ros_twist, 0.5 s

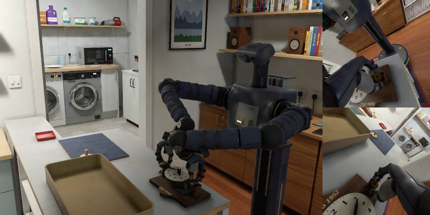R 519 -106 91, 0 0 -100, 20 -98 0, 31, tips 15 24 124, 24 70 126, 6 70 125, -10 40 66, -21 40 59. L 511 101 92, 0 0 -100, 95 31 0, 31, tips 15 -24 124, 24 -69 125, 6 -70 125, -10 -40 66, -22 -39 60. Base. Camera 1220 914 666, -54 -81 -25, -83 55 1

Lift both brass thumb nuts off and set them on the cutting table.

right_twist: {linear: {x: 0.000, y: 0.000, z: 0.000}, angular: {x: 0.00, y: 0.00, z: 0.00}}
right_gripper: {position: 0.018}
right_thumb: {thumb_x: 0.000, thumb_y: 0.012, thumb_z: 0.000}
right_index: {index_x: 0.000, index_y: -0.015, index_z: -0.001}
right_middle: {middle_x: 0.000, middle_y: -0.015, middle_z: 0.000}
right_ring: {ring_x: 0.000, ring_y: 0.000, ring_z: 0.000}
right_little: {little_x: 0.000, little_y: 0.000, little_z: 0.000}
left_twist: {linear: {x: -0.004, y: -0.002, z: 0.000}, angular: {x: 0.00, y: -0.01, z: -0.01}}
left_gripper: {position: 0.018}
left_thumb: {thumb_x: 0.000, thumb_y: -0.010, thumb_z: 0.000}
left_index: {index_x: 0.000, index_y: 0.015, index_z: 0.000}
left_middle: {middle_x: 0.000, middle_y: 0.017, middle_z: 0.000}
left_ring: {ring_x: 0.000, ring_y: 0.000, ring_z: 0.000}
left_little: {little_x: 0.000, little_y: 0.000, little_z: 0.000}
cmd_vel: {linear: {x: 0.000, y: 0.000}, angular: {z: 0.000}}
